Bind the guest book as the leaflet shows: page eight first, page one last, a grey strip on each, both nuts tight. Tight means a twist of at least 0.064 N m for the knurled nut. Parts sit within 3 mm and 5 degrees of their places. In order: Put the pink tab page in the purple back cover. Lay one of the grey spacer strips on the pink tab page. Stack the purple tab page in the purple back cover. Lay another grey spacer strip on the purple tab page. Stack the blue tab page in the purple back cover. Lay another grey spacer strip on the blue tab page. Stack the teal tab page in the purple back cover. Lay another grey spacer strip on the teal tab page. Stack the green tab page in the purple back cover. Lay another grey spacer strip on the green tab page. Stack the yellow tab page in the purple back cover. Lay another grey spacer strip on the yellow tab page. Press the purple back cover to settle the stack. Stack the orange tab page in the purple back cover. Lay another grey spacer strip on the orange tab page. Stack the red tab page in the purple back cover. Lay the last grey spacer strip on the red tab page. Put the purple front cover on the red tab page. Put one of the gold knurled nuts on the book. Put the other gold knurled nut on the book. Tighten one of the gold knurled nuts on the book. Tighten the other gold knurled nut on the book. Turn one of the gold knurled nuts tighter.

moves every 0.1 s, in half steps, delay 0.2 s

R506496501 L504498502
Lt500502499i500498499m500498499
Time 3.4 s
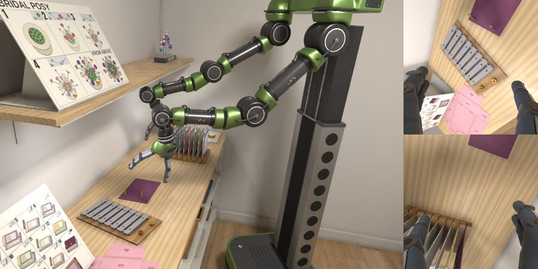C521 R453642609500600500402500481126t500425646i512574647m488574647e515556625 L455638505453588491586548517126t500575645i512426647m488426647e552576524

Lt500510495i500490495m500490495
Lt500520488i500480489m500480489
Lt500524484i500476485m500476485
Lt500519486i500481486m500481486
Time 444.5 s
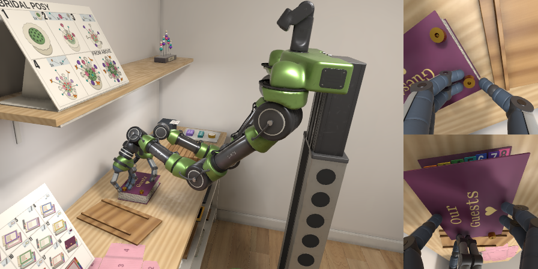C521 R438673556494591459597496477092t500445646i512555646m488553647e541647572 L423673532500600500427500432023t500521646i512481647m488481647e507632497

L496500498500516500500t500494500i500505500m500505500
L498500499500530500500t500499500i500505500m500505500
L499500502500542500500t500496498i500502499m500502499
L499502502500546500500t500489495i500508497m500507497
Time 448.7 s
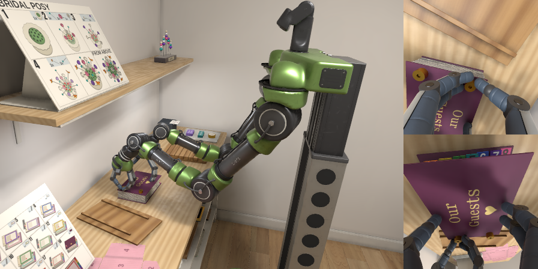C521 R438673556495591459597496477093t500444645i512555646m488554647e541647572 L423673532500600500400500509010t500515644i512495642m488481646e513639489

L502500501m500498500
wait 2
L502500501500492500500
L501500498500472500500t500499500
L501500498500450500500t500498500m500499501
L502500496499436502500
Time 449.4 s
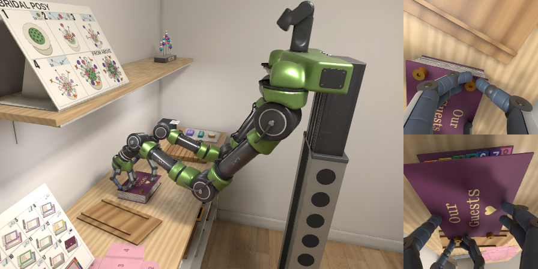C521 R438673556495591459597496477093t500444645i512555646m488554647e541647572 L423673533500600500400500509012t500516643i512494642m488479646e513639489

L501500498499436502500
L501500498499456502500
Lt500501500
hold
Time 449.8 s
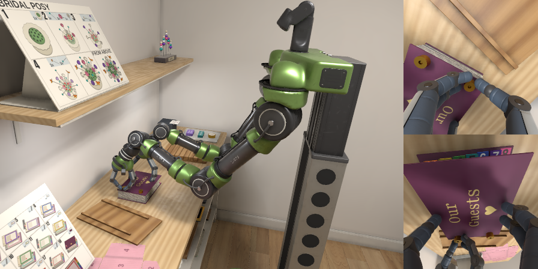C521 R438673556495591459597496477093t500444645i512555646m488554647e541647572 L423673532500600500403500477011t500514643i512494642m488478647e512637492

Lm500501500
hold
Lt500506501i500490502m500497500
Lt500507502i500487504m500496500
L501500498t500507502i500487504m500495500
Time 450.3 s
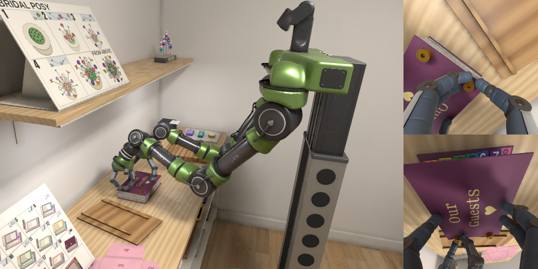C521 R438673556495591459597496477093t500444645i512555646m488554647e541647572 L423673532500600500405500468012t500515644i512494642m488478647e511637493

Lt500504501i500491502
Li500495501m500496500
Li500497501
Lt500501500
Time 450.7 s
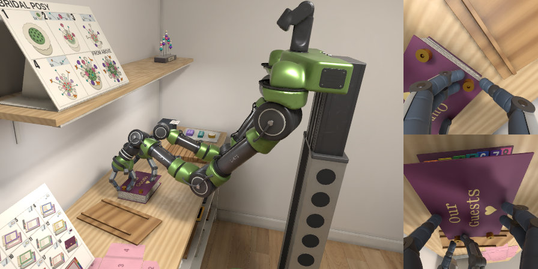C521 R438673556495591459597496477093t500444645i512555646m488554647e541647572 L423673532500600500405500468027t500523645i512481646m488475646e511637493

hold
Li500499500m500500501
L498500504i500498500m500503500
L496500507m500504500
L496500509i500499500m500505500
L496500509m500504500
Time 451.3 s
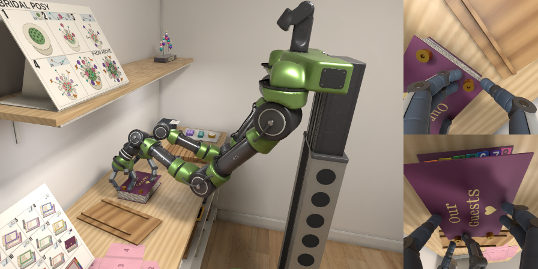C521 R438673556495591459597496477093t500444645i512555646m488554647e541647572 L423673532500600500405500468031t500524645i512478646m488473647e511637493

hold
hold
hold
Lt500498500i500501500m500503500
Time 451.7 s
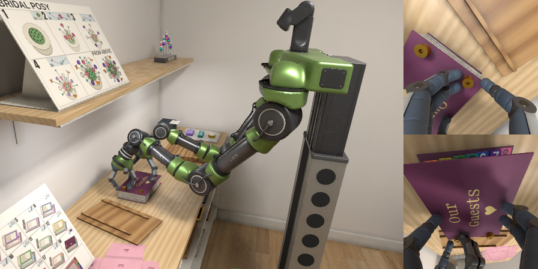C521 R438673556495591459597496477093t500444645i512555646m488554647e541647572 L422673534500600500405500468029t500524645i512477646m488478646e510636494

Lt500495500i500505500m500505500
L502500501
Lt500495500i500505500m500505500
Lt500495500i500505500m500505500
Lt500495500i500505500m500505500
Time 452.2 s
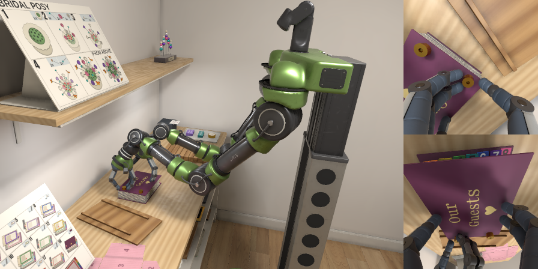C521 R438673556495591459597496477093t500444645i512555646m488554647e541647572 L422673534499600500405499468022t500520645i512480646m488482647e510636494

Lt500495500i500505500m500505500
Lt500495500i500505500m500501500
Lt500495500i500499500m500499500
Lt500496498i500504498m500504498
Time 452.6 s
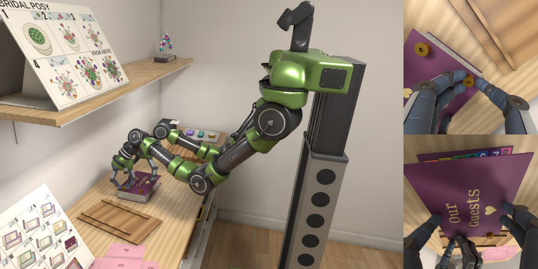C521 R438673556495591459597496477093t500444645i512555646m488554647e541647572 L422673534499600500405499468012t500515646i512485647m488486647e510636494

Lt500489495i500510496m500511496
Lt500484491i500516493m500516493
Lt500483491i500516494m500515494
Lm500513495
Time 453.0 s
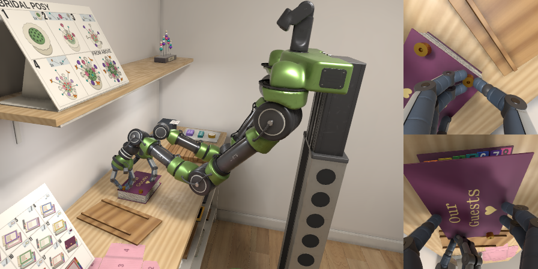C521 R438673556495591459597496477093t500444645i512555646m488554647e541647572 L422673534499600500405499468007t500512645i512486646m488489646e510636494

Lt500484492
Lm500512495
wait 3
L501500498500510500500
L501498498500526500500
L500498500500540500500
L500498500500546500500
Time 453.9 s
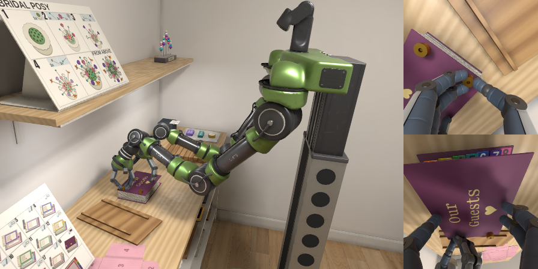C521 R438673556495591459597496477093t500444645i512555646m488554647e541647572 L422673534500600500404500470005t500511644i512487646m488490646e510636494

L501500498500548500500
L501498498500548500500
L501498498500538500500
hold
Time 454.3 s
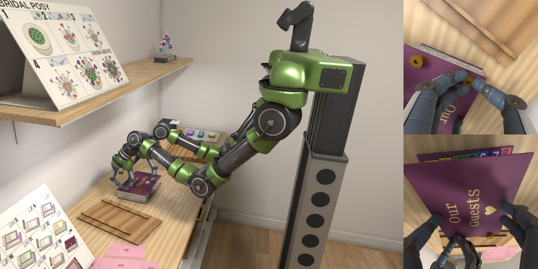C521 R438673556495591459597496477093t500444645i512555646m488554647e541647572 L422673535500600500400500496004t500511644i512487646m488492645e511637492

hold
hold
Lt500486493i500514494m500506497
Lt500494498i500506498m500503499
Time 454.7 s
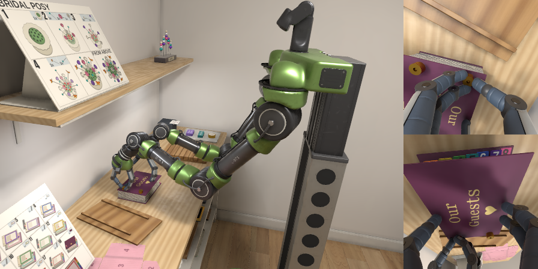C521 R438673556495591459597496477093t500444645i512556646m488554647e541647572 L422673535500600500400500509005t500511644i512485646m488493645e512638491

Lt500501500i500499500m500499500
Lt500502500i500498500m500498500
Lt500503500i500498500m500497500
Lt500503500i500497500m500496500
Lt500503500i500496500m500496500
Lm500496500
Lm500496500
L502500496i500501500
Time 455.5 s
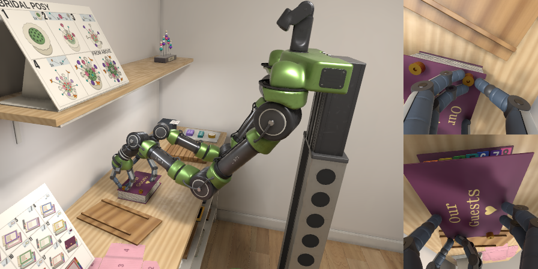C521 R438673556495591459597496477093t500444645i512556646m488554647e541647572 L422673535500600500400500509013t500515644i512482646m488489645e512638491

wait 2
Lm500501500
L501500498500484500500
L501500498500460500500m500502500
L501500498500440500500
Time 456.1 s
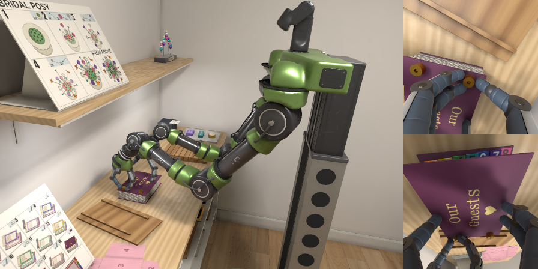C521 R438673556495591459597496477093t500444645i512555646m488554647e541647572 L422673534500600500400500509015t500516644i512482646m488486645e512638490

L501500498499432502500
L501500498499446502500m500503499
L498498499499468502500
hold
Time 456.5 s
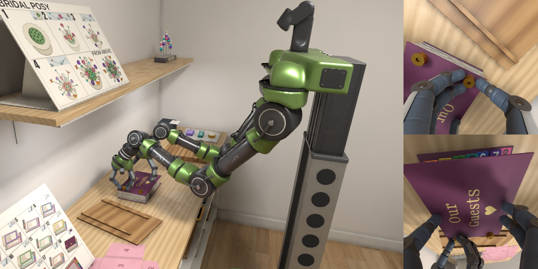C521 R438673556495591459597496477093t500444645i512555646m488554647e541647572 L422673534501600500402501482014t500516644i512483646m488486645e511637493

L501500498m500504499
hold
Lt500501501i500501500m500501500
Lt500498501i500504500m500502501
L502500496t500498501
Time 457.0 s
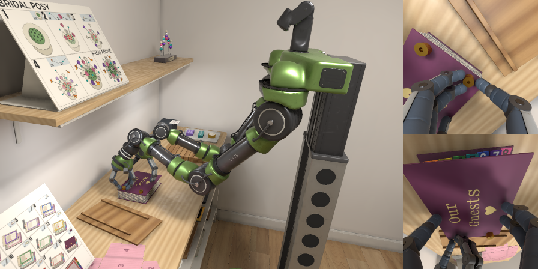C521 R438673556495591459597496477093t500444645i512555646m488554647e541647572 L422673534500600500405500468014t500516645i512483646m488487645e510635494

Lt500497501i500504501m500503501
Lt500496500i500499500m500504500
L501500498500510500500t500495500i500499500m500505500
L501502498500526500500t500500499m500506500
L501502498500540500500t500501500
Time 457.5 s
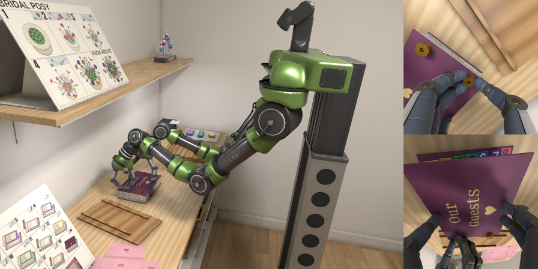C521 R438673556495591459597496477093t500444645i512555646m488554647e541647572 L422673534500600500405500468010t500514646i512485647m488488647e510636494

L501502498500546500500t500498499i500501500m500505499
L501502498500548500500t500490497i500507498m500507497
L500502496500548500500t500483493i500512495m500511494
L500502496500538500500t500480490i500515494m500515492
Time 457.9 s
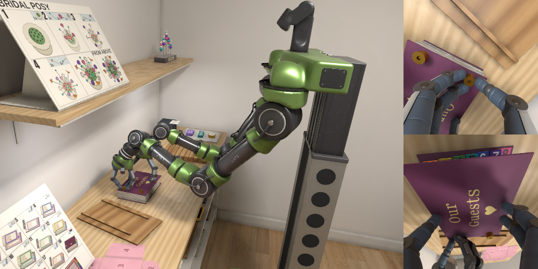C521 R438673556495591459597496477093t500444645i512555646m488554647e541647572 L422673534500600500401500489009t500514646i512485647m488491647e511637492

hold
Lm500512495
Lt500483492m500509496
Lt500483492i500515494m500502500
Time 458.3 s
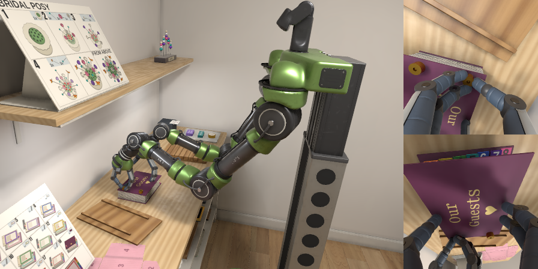C521 R438673556495591459597496477093t500445645i512556646m488554647e541647572 L422673534500600500400500508001t500510644i512486646m488498644e512638490

Lt500484493i500514495
Rt500500501i500499501m500501500 Lt500493497i500506498m500501500
Rt500497501i500501501m500504500 Lt500501500i500500499m500500499
Rt500495500i500504500m500506499 Lt500502500i500499500m500498500
Rt500494500m500505500 L502500496t500503500i500497500m500496500
Rt500494500i500505500 Lt500503500i500496500m500494501
Rt500494500i500506500m500502500 Lt500510500i500490500m500480503
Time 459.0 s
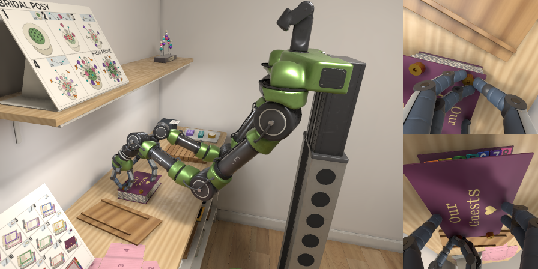C521 R438673556494591459597496478095t500444646i512556647m488557647e541647572 L422673534500600500400500509002t500512645i512485646m488500643e512638490

Rt500495499i500506500 Lt500518501i500480500m500468504
Rt500499500 Lt500521500i500479500m500457502
Lt500515500i500482500m500461500
Rt500501500 Lt500508500i500486500m500487500
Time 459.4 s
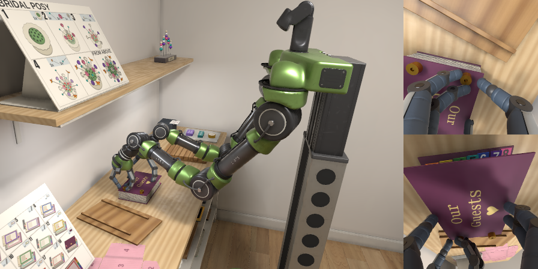C521 R438673556495591459597495477105t500438646i512560646m488560647e540646572 L422673534500600500400500509023t500522645i512476646m488487644e512638490

Li500489500m500503501
Rt500503500i500498500m500497500
Rt500507501i500495501m500494501 Li500496500m500506501
Rt500507501 Li500499500m500504501
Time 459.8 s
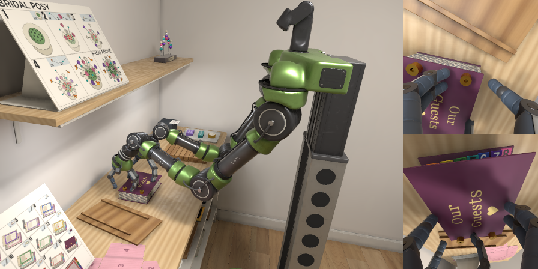C521 R438673556496591459597495477105t500438645i512560647m488560647e540646572 L422673534500600500400500509061t500537645i512458646m488458646e512638490

R504506500t500505501i500497501m500498501 Li500507500
Rt500501500i500498501m500501500 Li500509500m500503500
Ri500496500m500500499 Lm500504500
R503506499t500499500i500499500m500502499 Li500505501
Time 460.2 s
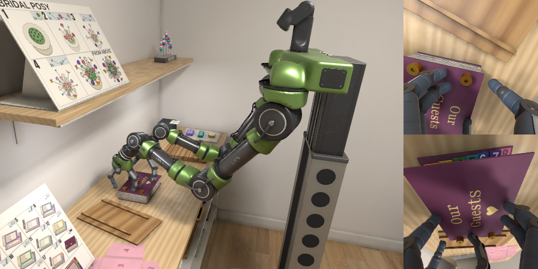C521 R438673556496591459597494477097t500442646i512559647m488555648e540646572 L422673534500600500400500509061t500537645i512456646m488462647e512638490

R503490499m500503499
R504466500t500499500i500500501m500503500 L502498501
R512440504t500499500 L503482499i500501500m500503500
R526424511t500498500i500502500m500502500 L503458499
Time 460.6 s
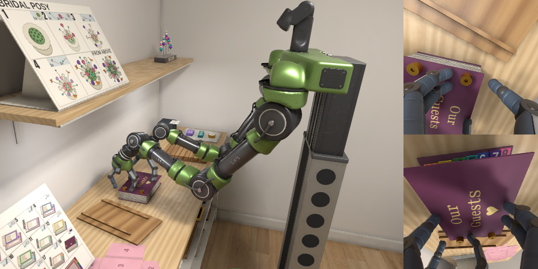C521 R438673556496591459597494477099t500441646i512558646m488557647e540646572 L422673534500600500400500509056t500537645i512463647m488464647e512638490

R546424520 L509436491m500499500
R564430529 L519424480
R569440532 L535426461m500498500
R564450529 L545430446
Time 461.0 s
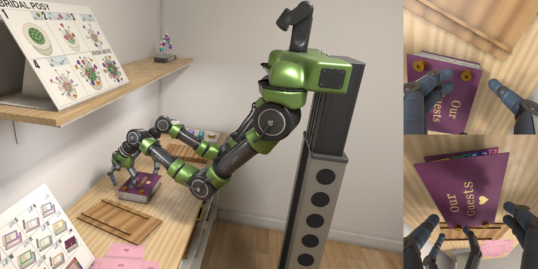C521 R441662557495591459597495477102t500440646i512559647m488559647e540646572 L422668534500600500400500509054t500537645i512464647m488466647e511638491

R544466520 L549440442
R524482510 L545450446
L532468462
L517482479
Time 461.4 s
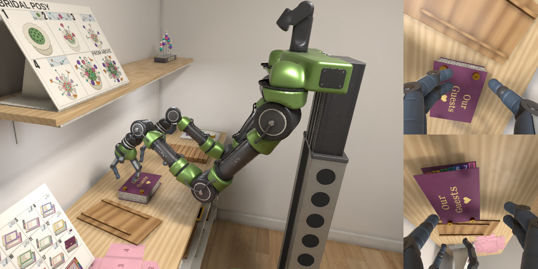C521 R452653563494591459597496477103t500439646i512560647m488560647e544648574 L428656526499600500400499509055t500537645i512464647m488465647e514640488

hold
hold
hold
hold
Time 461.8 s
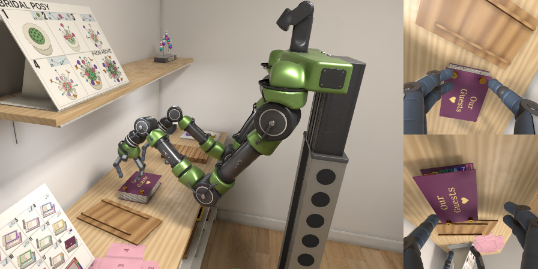C521 R453653563495591459597495477103t500439646i512560647m488560647e544648574 L432652522500600500400500509055t500537645i512464647m488464647e515642486

R501498498
hold
hold
hold
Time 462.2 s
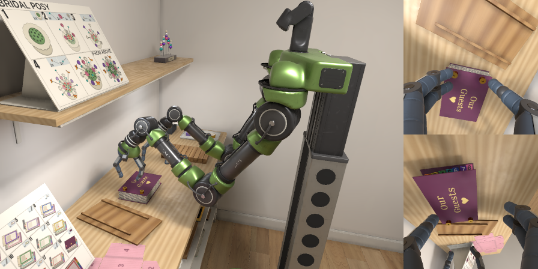C521 R453653563495591459597495477103t500439646i512560647m488560647e544648574 L432652522500600500400500509055t500537645i512464647m488464647e515642486

hold
hold
hold
hold
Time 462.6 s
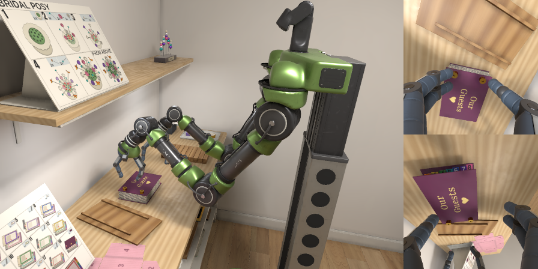C521 R452653563495591459597495477103t500439646i512560647m488560647e544648574 L432652522500600500400500509055t500537645i512464647m488464647e515642486

done
